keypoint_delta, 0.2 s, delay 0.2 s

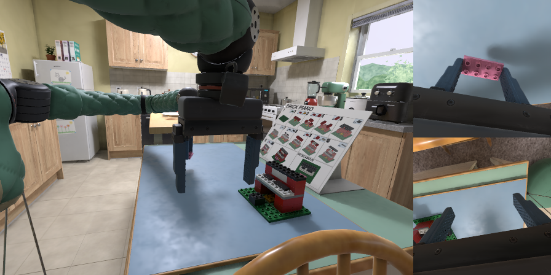R 19 129 283, 0 100 0, -95 0 -31, 100. L -66 238 749, -1 100 0, -13 0 -99, 63. Camera 309, 1 22 97, 100 -3 0

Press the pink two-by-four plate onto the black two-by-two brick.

R500500500500499500500500500 L565497427511501509489501490
